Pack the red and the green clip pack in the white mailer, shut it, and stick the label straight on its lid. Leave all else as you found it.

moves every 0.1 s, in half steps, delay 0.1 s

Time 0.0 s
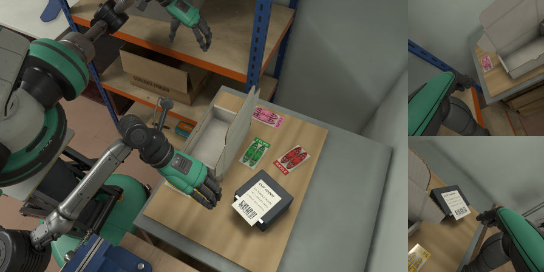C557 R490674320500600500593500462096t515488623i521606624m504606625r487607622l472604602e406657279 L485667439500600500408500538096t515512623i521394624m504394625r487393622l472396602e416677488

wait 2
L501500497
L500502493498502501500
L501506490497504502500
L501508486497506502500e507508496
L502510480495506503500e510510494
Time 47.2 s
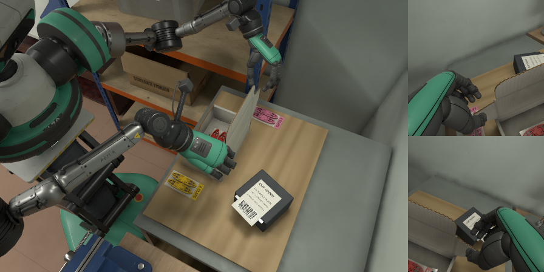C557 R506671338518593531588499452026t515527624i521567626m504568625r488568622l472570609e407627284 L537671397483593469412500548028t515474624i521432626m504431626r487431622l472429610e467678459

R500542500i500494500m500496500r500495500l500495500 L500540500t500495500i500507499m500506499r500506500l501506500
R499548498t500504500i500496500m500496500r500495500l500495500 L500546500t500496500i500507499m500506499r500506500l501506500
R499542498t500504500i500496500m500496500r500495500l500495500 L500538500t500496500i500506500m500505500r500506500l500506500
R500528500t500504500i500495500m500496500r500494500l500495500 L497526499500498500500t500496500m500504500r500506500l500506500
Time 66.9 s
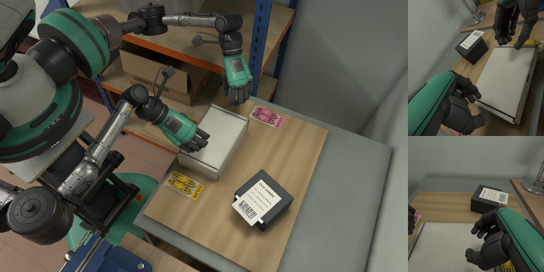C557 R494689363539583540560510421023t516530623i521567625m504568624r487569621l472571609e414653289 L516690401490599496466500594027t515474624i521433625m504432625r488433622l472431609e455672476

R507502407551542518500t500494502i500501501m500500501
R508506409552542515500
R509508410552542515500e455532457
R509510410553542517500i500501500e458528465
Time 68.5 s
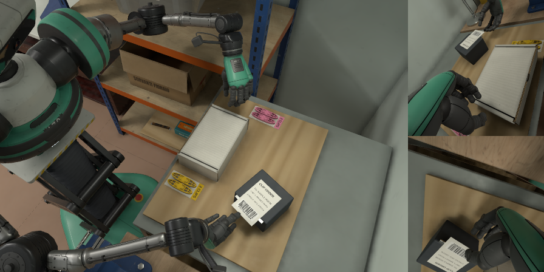C557 R515704307573534560474594478028t515525625i521568625m504568625r487569621l472571609e403673282 L516690402490599496466500594027t515474624i521433625m504432625r488433622l472431609e455672476

hold
hold
R504498502t500507500i500495500m500495500r500495500l500495500 Lt500499500i500501500m500501500r500501500l500501500
R509498506 Lt500494499i500503499m500502499
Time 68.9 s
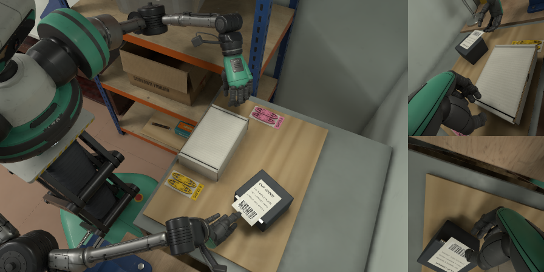C557 R516704308573534560474594478023t515528625i521566625m504566625r487567622l472569609e403673282 L516690401490599496466500594026t515474624i521433625m504433625r488433622l472431609e455672476

R517498513i500495500m500495500r500495500l500495500 Lt500499500i500501500m500501500
R522498517t500506500i500495500m500495500r500495500l500494500 L498502501t500496500i500502500m500501500
R522498517t500505500i500495500m500495500r500495500l500494500 Lt500502501i500499501
R517498513t499505500i500494500m500495500r500495500l500494500 L498502501
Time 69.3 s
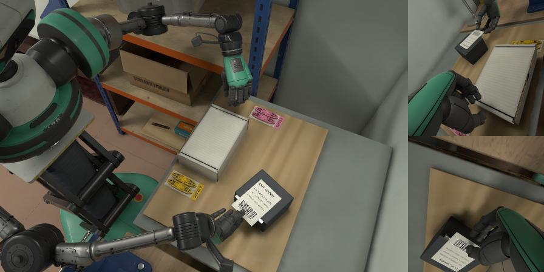C557 R520703311573534560474594478009t516535625i521560626m504559625r487560622l472561609e407672286 L516691402490599496466500594022t515471624i521434626m504434625r488433622l472431609e454672476

R509500506t499506500i500494500m500495500r500495500l500494500 Li500499500
R503500501500498500500t500506500i500494500m500495500r500495500l500494500 Lm500499500
Rt500506500i500494500m500494500r500495500l500494500
R500498500t500503499i500497500m500499500r500494500l500495500
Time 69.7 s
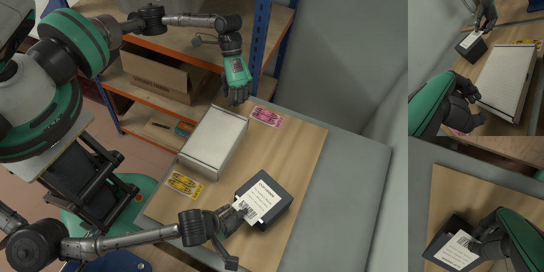C557 R521704312572534560474594478000t515540625i521554626m504554626r487554622l472554610e409671287 L516691402490599496466500594024t515473625i521434625m504433625r488433622l472431609e454673476

Rt501507497i500497498m500500499r500494500l500496500
R500496500t501511495i500496497m500499498
R500490500t501513495i499495497m500498498
R500482500t501511496e504484495
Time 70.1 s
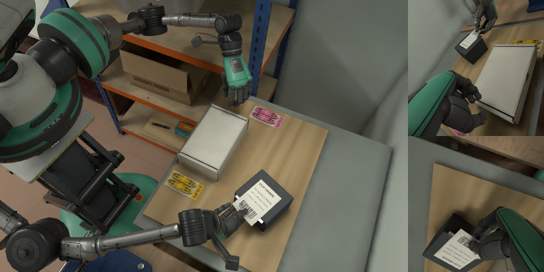C557 R521703312572534560474594478000t515543624i521554625m504555625r487549622l472551610e409671287 L516691402490599496466500594024t515473625i521434625m504433625r488433622l472431609e454673476

R502468503499500503500i499493498m500497499
R503456505496500505500
R508440509493500507500
R510430513490500511500
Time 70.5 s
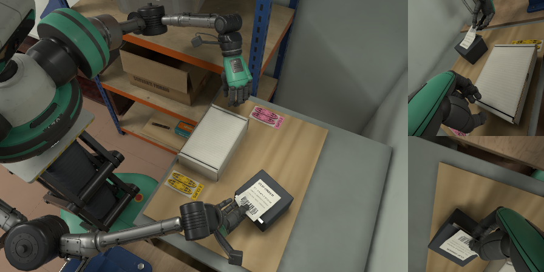C557 R522694313571538559471592475000t515543624i521554626m504554625r487549622l472551610e412664289 L516691402490599496466500594024t515473625i521434625m504433625r488433622l472431609e454672476

R507426526491498512500
R499432540492494510500
R483452564494488506500
R467474588497484502500
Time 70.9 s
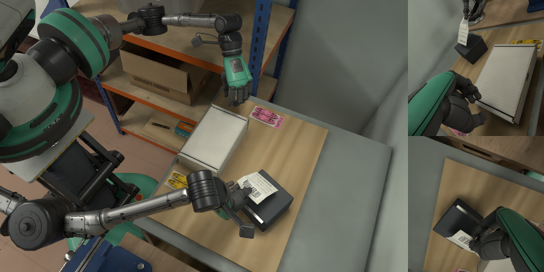C557 R520680324564547561466588468000t515543624i521554626m504554625r487549622l472551610e417654295 L516691402490599496466500594024t515473625i521434625m504433625r488433622l472431609e454672476

R459488605498480501500e499512498
R455496611500478500500e502512503
R455502614501478502500e503518512
R455506614501478502500e506514517
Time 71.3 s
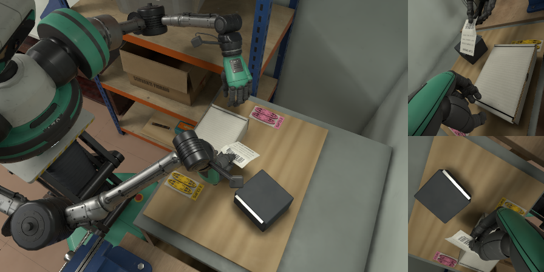C557 R510679349554547570471588462000t515543624i521554626m504554625r487549622l472551610e417658296 L516691402490599496466500594024t515473625i521434625m504433625r488433622l472431609e454672476

R457514610500480500500e508496514
R460518599500482500500e507478507
R470516574500486500500e502476503
R480512547500490500500e506478506
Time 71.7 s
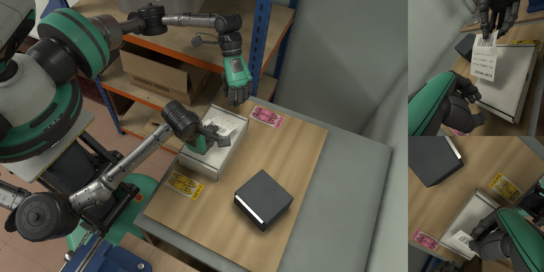C557 R503683369545547575476588459000t515543624i521554626m504554625r487549622l472551610e418655298 L516691402490599496466500594024t515473625i521434625m504433625r488433622l472431609e454673476

R490506522e501488502
hold
hold
Rt501509497
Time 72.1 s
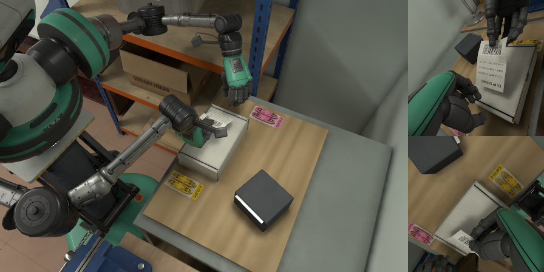C557 R502683370544548576477588459000t515543624i521554626m504554625r487549622l472551610e419653298 L516691402490599496466500594024t515473625i521434625m504433625r488433622l472431609e454673476

R500502500
R500510500
R497522499497502502500e503494501 L498500497501498497500
R497534495490504506500e502480503 L491504482501494495500
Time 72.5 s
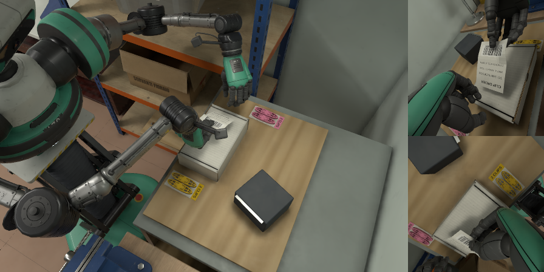C557 R502687370544550575475587457000t515542624i521553625m504554625r487549622l472551610e419653298 L516691401491600496465500594024t515473625i521434625m504433625r488433622l472431609e454673476

R495540491485502509500e506474510 L486508466503488493500
R494540490481502511500e509472518 L481514453504482491500
R494538490478502514500e508480525 L477518444505480490500
R495530491477500512500 L476522445504484491500
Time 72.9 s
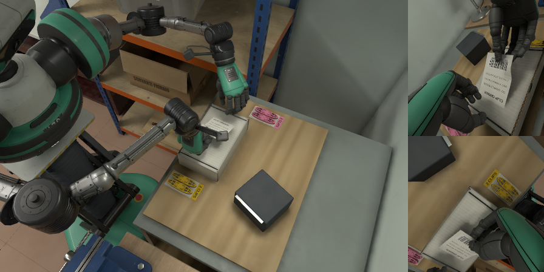C557 R501695368541562567468579447000t515542624i521553625m504554625r487549622l472551610e420648302 L513694392497600499454500589024t515473625i521434625m504433625r488433622l472431609e454672476

R496528493477500512500 L479526454503490493500
R497522495481500511500 L482530467
R499514498488500507500 L486530478499498498500
L491526485
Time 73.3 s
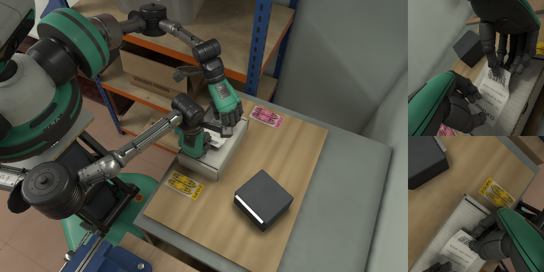C557 R500700367536573558463568437000t515542624i521553625m504554625r487549622l472551610e423647308 L509700384500600500450500587024t515473625i521434625m504433625r488433622l472431609e455673475

R497500499498500501500 L493518488
L491512485
L489510481
L488510484
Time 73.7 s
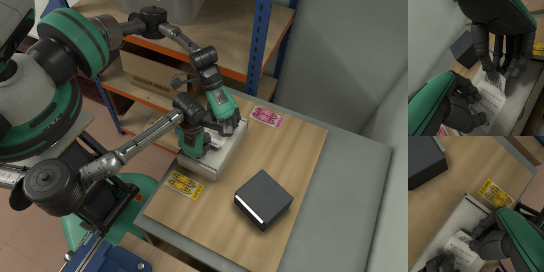C557 R499701367535574558462568437000t515542624i521553626m504554625r487549622l472551610e423647309 L507702381501600500450501586024t514473625i521436625m504434625r488433622l472431609e455675474

L490510487i500497501
Lt502499500m500499501
Li501496501
Li501495501
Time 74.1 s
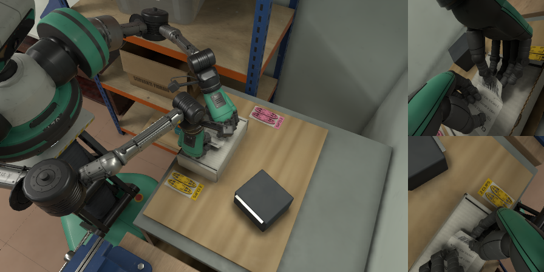C557 R499701367535574558462568437000t515542624i521553626m504554625r487549622l472551610e423647309 L506702380501600500450501586024t513474625i521436625m504434625r488433622l472431609e456675473

Lt503498499
Rt500506498i500495498 Li501495501
R501498502t500502499i500498499m500499499 Lt503498500i500494502
R503496505t500499500i500501500m500501500r500501500l500501500 Lt500500501m500498502
R502494508t500499500i500502500m500502500r500502500l500502500 Lm500497502
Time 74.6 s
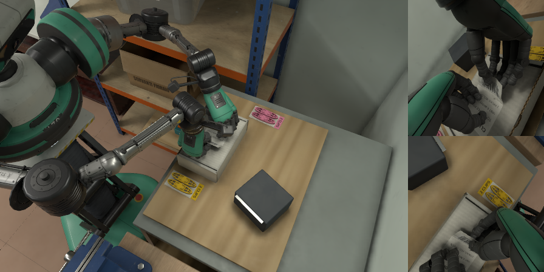C557 R500700367535574558462568437000t515541624i521554625m504555625r487549622l472551610e423647309 L506702380501600499450501586022t516472624i521436625m504435625r488433622l472431609e456675473

R502494511t500498500i500503500m500502500r500503500l500503500 Lt499501500i501493502
R502494511t500498500i500503500m500503500r500503500l500503500 Lt499501500i501492502
R501496509t500494500i500506500m500505500r500507500l500506500
R500498504t500489500i499512500m500509500r500510500l499513500
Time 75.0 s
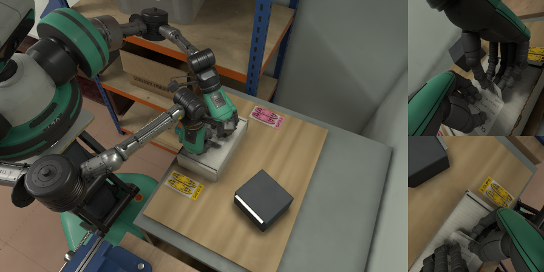C557 R500699369535574558462568437005t515538624i521557625m504559625r487553622l472555610e423647311 L506702380501600499450501586023t515473625i521436625m504435625r488433622l472431609e456675473

R498500501i499512500l500512500 Li501491501m500496501
R496500493498500501500i499510500m500504500r500509500
R493500488497500502500i500506500l501503500 Li501491501
R486496478493502504500i501500500
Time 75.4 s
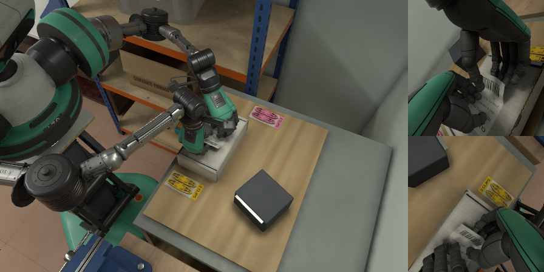C557 R500699368535574557462567436024t515529624i520570625m504567626r487565621l473567610e423646311 L506702380501600499450501586024t515473625i521434625m504434625r488433622l472431609e456675473

R483494468491502505500i501496500m501498499
R487494471491500505500t500499500 Lm499497502
R491498482 Li500494502
R497500490497500502500
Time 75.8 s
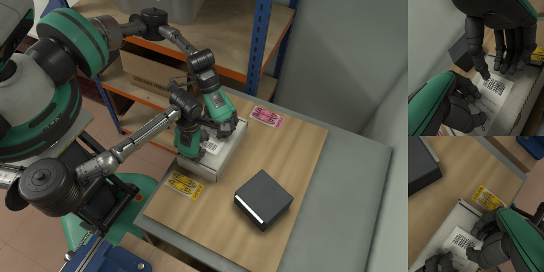C557 R496698363533578553460562433022t515528624i521566625m505565625r487566622l473568610e422645307 L506702379501600499450502587025t515473625i521432625m504433625r488433622l472431609e456675473

Rm499500500
Li500495501m500498501
hold
hold
Li500496501
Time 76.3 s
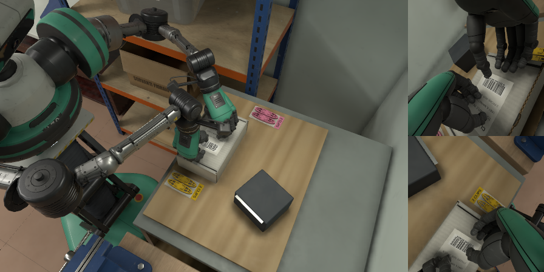C557 R496698362533579552460561432023t515528624i521566625m504565625r487566622l473568610e422645307 L506702379501600499450502587025t515473625i521432626m504433626r488433622l472431609e456675473

R504502500
Li499496500
Lm500498500
Li499497500
Lm501499501
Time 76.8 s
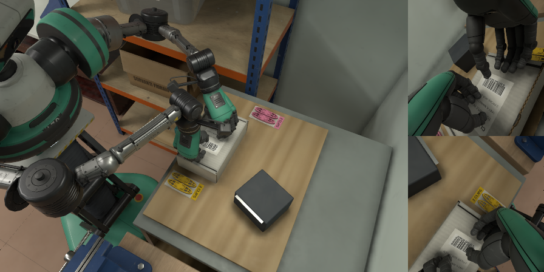C557 R496698362533579552460561432023t515528624i521566625m504565625r487566622l473568610e422645308 L506702379501600499450502587025t515473625i521432625m504433625r488433622l472431609e456675473

hold
R502496496 L499510498i500498501
R500490488497498499500 L496510493
R498480478495496496500 L491508485i501498501
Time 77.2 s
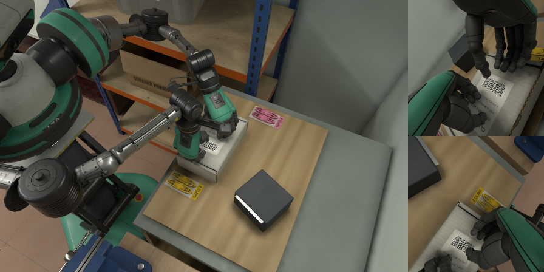C557 R496697361533579551460561431023t515528624i521566625m504565625r487566622l473568610e422644307 L506702379501600499450502586024t515473625i520434625m504434625r488433622l472431609e456676472

R496470467493494493500e487470471 L482506471
R498456459491488489500e485466467 L476506461
R503444451492484486500 L473506456m499497501
R505448455494484487500 L474506457
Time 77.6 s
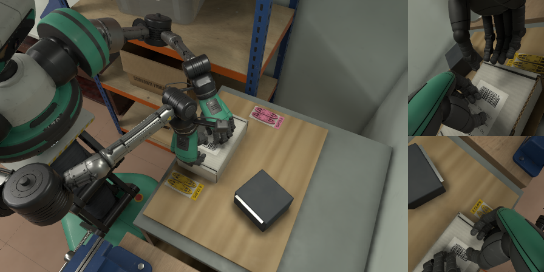C557 R496687351535579550473559424023t515528624i521566625m504565625r487566622l473568610e419638300 L501702370501600499450501586024t515473625i521435625m504433626r488433622l472431609e459679467

R505462466495488489500 L476508461501502502500
R505476481498492492500 L483498473
L492484491m500498500
R502498499 L506460513i500500499
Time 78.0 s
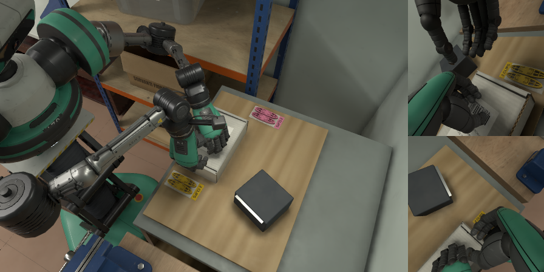C557 R497682348536578550479560422023t515528624i521566625m504565625r487566622l473568610e416636295 L498701366500600500450501587027t515473625i521431626m503432626r488433622l472431609e461682462

L516438537i500502499m500502499
L524428558
L532434576
L534448575i500501500
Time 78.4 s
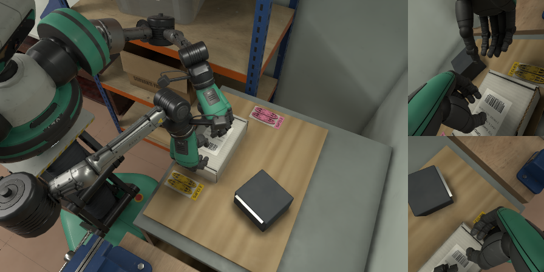C557 R497682348536578550479559422023t515528624i521566625m504565625r487566622l473568610e416636296 L504685380501600499450501587025t515473625i521433625m504433625r488433622l472431609e461674469

L529464562
L521480541
L509492518
hold
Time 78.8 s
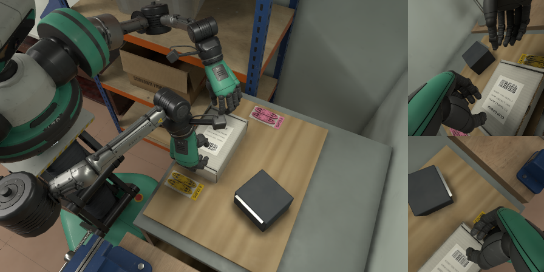C557 R497682348536578550479559422023t515528624i521566625m504565625r487566622l473568610e416636296 L508682387500600499450501587025t515473625i521434625m504434625r488433622l472431609e458670474

hold
hold
hold
R498498501
hold
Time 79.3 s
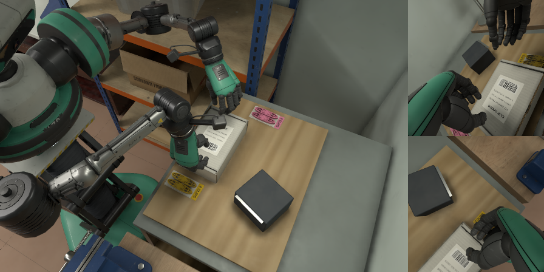C557 R497682348536578550479559422023t515528624i521566625m504565625r487566622l473568610e416636296 L508682387500600500450500587025t515473625i521434625m504434625r488433622l472431609e458670474

R497498499
hold
hold
hold
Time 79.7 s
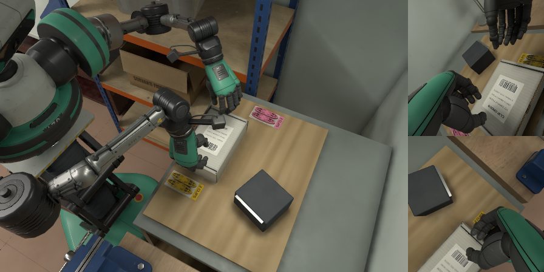C557 R497682348536578550479559422023t515528624i521566625m504565625r487566622l473568610e416636295 L508682387500600500450500587025t515473625i521434625m504434625r488433622l472431609e458670474

hold
hold
hold
hold
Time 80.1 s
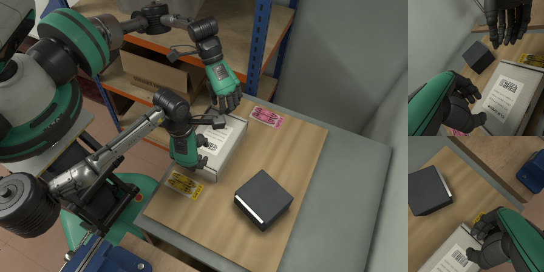C557 R497682348536578550479559422023t515528624i521566625m504565625r487566622l473568610e416636295 L508682387500600500450500587025t515473625i521434625m504434625r488433622l472431609e458670474

hold
hold
hold
hold
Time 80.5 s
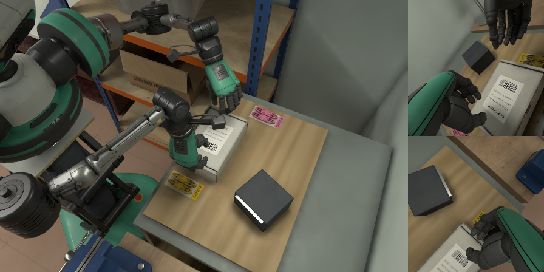C557 R497682348536578550479559422023t515528624i521566625m504565625r487566622l473568610e416636295 L508682387500600500450500587025t515473625i521434625m504434625r488433622l472431609e458670474

done
